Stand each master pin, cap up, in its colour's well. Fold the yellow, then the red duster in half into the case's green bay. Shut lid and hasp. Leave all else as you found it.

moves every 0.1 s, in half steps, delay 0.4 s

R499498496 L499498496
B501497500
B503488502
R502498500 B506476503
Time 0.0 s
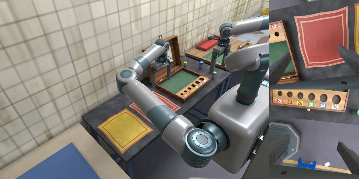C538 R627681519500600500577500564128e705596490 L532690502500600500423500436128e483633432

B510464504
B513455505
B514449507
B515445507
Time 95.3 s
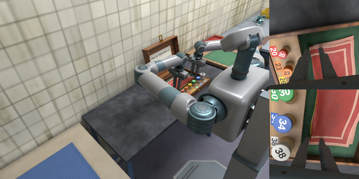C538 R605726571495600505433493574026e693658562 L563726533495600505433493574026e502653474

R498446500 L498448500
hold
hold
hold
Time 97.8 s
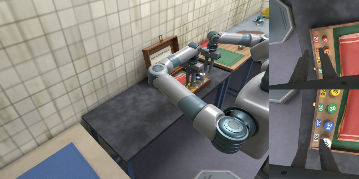C538 R623703549500600500433500574026e706650541 L581703512500600500433499574026e522640451

R481484508501510504500 L487496478
R461468519500520510500 L473494461
R441454529501530514500 L459492441
R430444535501538516500 L452490428
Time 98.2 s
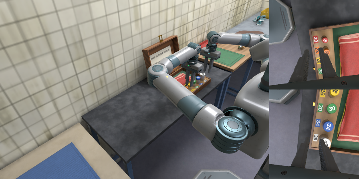C538 R622704549500600500433500574026e706650541 L581704512500600500433500574026e522640451

R422440539502540518500 L449488423
R423438541502542520500 L448488421
R423436541502542520500 L448488421
R423436541502542520500 L448488419e440492441
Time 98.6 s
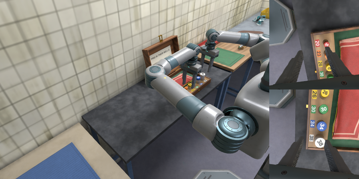C538 R617700552496600500440497580056e703649542 L577703507500600500433500574060e517640447

R421436541502542520500 L446488420
R421436543502542518500 L446488420
R421436543502542518500e440474509 L446488420
R423436543502542520500e446472507 L446488420
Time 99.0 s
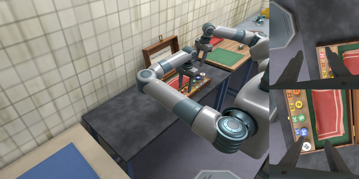C538 R605690559486599503461492592056e695646545 L569701495500600501433499574060e505640438

R423436543502542520500 L446488420
R423436543502542520500 L448488421
R424436545502542520500 L448490421
R424436545502544520500 L446490422
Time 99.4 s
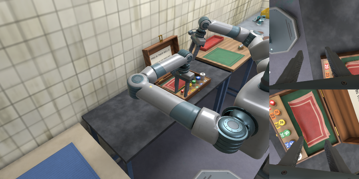C538 R592680567477597508485489598056e686643547 L560700482500600501433499574060e495639427

R424436545502544520500 L446488420
R425436543502542520500 L446488420
R425434543504542520500 L448488419
R426434545504542520500 L448488421
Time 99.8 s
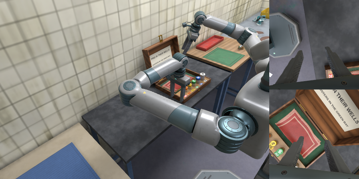C538 R579670574469594515511488599056e677638547 L551698469500600501433499574060e487638415

R426436545502542520500e422466490 L448488421
R426434545502542520500e419464487 L446488422
R426436545502542520500e417464483 L446490420
R428436544504542518500e413462478 L448488421
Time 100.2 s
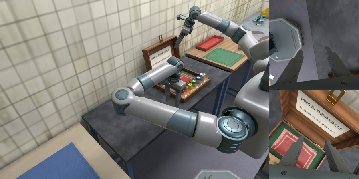C538 R568661581465591522533490594056e666634547 L543697458500600500433500574060e480638400

R435442541504538518500 L454490428
R446448534503534516500 L460490439
R466464524 L473494459
R484482514501512506500
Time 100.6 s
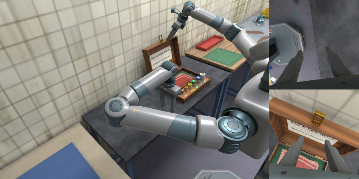C538 R555651589462587532555494583056e653628545 L535695445500600500433500574060e474639384

R497492505
hold
hold
hold
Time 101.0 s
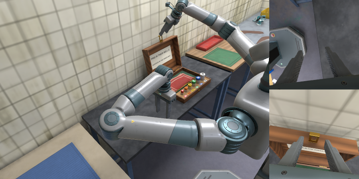C538 R544641596462583541573499569056e642623542 L526693433500600500433500574060e472639370

hold
hold
L504498499
hold
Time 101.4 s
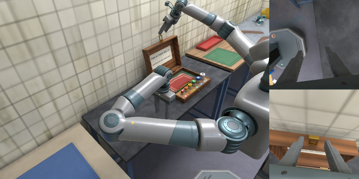C538 R543640597462582542574500567056e641623542 L526693433500600500433500574060e472639369

hold
L502498500
hold
hold
R495512505
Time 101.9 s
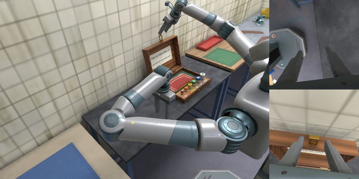C538 R543640597462582542574500567056e641623542 L526693433500600500433500574060e472639369

R488528513
R481542518
R478546521
R478546521
R482538520
R490526512
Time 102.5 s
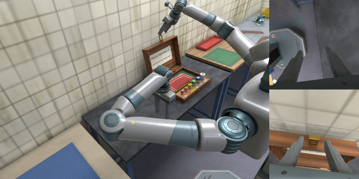C538 R542642598462582542574500567056e640624542 L526693433500600500433500574060e472639369

hold
hold
hold
R502498498
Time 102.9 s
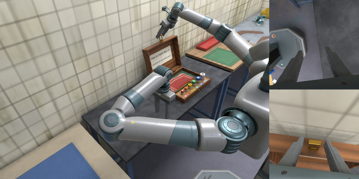C538 R539650602462582542574500567056e637627542 L526693433500600500433500574060e472639369

hold
R502498498500500500460
R502498498500500500460
R502498498500500500460
R501498496500500500490
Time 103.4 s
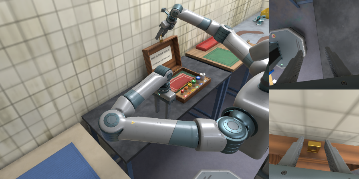C538 R538652603462582542574500567056e636628542 L526693433500600500433500574060e472639369

R501498496500500500490
R501498496500500500490
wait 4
R522490471498500498500
R546482445495500495500e545492509
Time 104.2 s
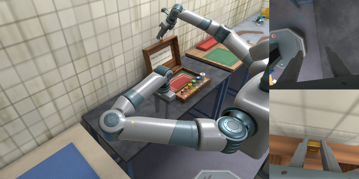C538 R538652603462582543574500567032e636628542 L526693433500600500433500574060e472639369

R569478420492500493500e560486514
R582480405490500490500 Le500496498
R589486399490500490500
R588494397487500488500
R590502397487500488500
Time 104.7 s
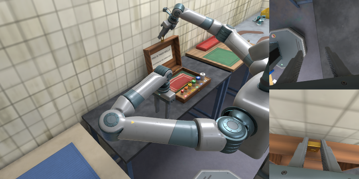C538 R542650599462583542574500567032e640628543 L526693433500600500433500574060e472639369

R588510397487500488500
R588520397487500488500
R588528397487500488500e564510505
R587536400487500488500
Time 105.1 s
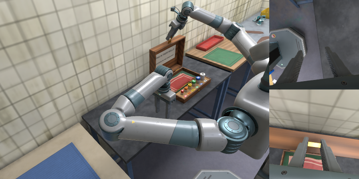C538 R556648583466586538574500567032e653627545 L526693433500600500433500574060e472638369

R585542402487500488500
R582550405487500488500
R580558407487500488500
R577566410487500488500
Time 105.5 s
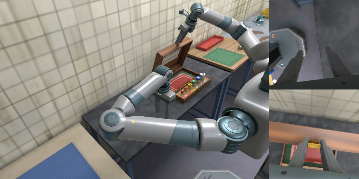C538 R569650569470589534574500567032e665629546 L526693433500600500433500574060e472638369

R575572412487500488500e553528499
R570580417488500490500e551530497
R567586420488500490500e546532496
R562592425488500490500
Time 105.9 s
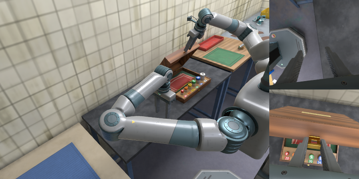C538 R584660552475593528574500567032e675632547 L526693433500600500433500574060e472638369

R559596430488500490500
R554602435487500488500
R549606440489500488500
R544612446490500490500
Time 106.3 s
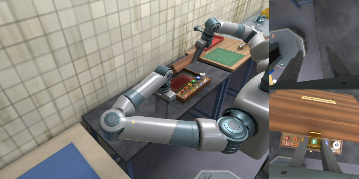C538 R596673539480595523574500567032e685637546 L526693433500600500433500574060e472639369

R539614451490500490500
R532610458490500490500
R527604465490500490500
R520592471490500492500e505536497
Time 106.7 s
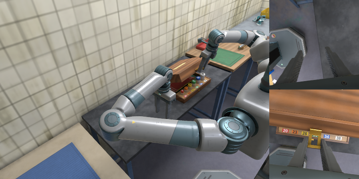C538 R604690530485597517574500567032e692644545 L526693433500600500433500574060e472639369

R516578478492500491500
R511564483492500493500
R507554486
R506546489495500495500
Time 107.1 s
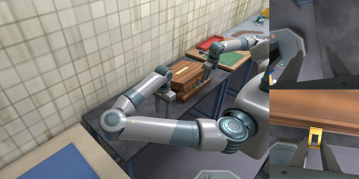C538 R609706524488599513574500567032e696652545 L526693433500600500433500574060e472639369

R504540489
R504536489495500495500
R504532491
R502532491
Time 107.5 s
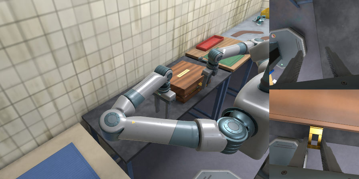C538 R612719522492599509574500567032e697657544 L526693433500600500433500574060e472639369

R501530494
hold
R501516494
R501508494
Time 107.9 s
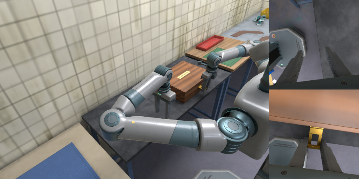C538 R612725521493599508574500567032e697660544 L526693433500600500433500574060e472639369

hold
hold
R501504494498500498512
hold
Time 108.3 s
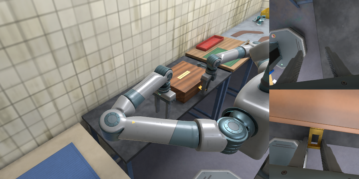C538 R612729521493599508574500567032e697662544 L526693433500600500433500574060e472639369

hold
hold
R502492500498500498500
R503472497495500495500
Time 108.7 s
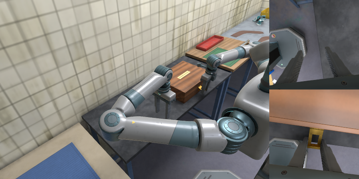C538 R612729521494600507574500567043e697662544 L526693433500600500433500574060e472639369

R505448497492500493500
R505432495490500492500
R505430495490500492500
R503450495492500493500
